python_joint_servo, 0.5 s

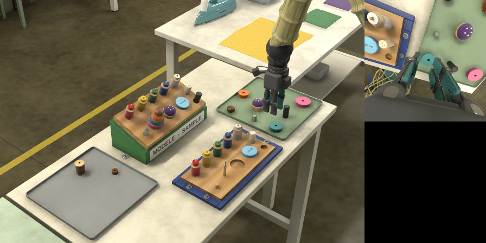R joints 149 13 -42 128 30 -24 -41, 442 -565 111, -1 0 -100, -49 -87 0, 31. Torso joints 657. Base. Camera 578 1019 1204, 9 -80 -60, -99 -11 0
arm.servo_j([2.597, 0.228, -0.734, 2.230, 0.522, -0.414, -0.711])
arm.gripper.move(0.031)
torso.move(0.657)
base.move(0.000, 0.000, 0.000)

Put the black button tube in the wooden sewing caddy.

arm.servo_j([2.618, 0.360, -0.867, 2.181, 0.472, -0.395, -0.832])
arm.gripper.move(0.033)
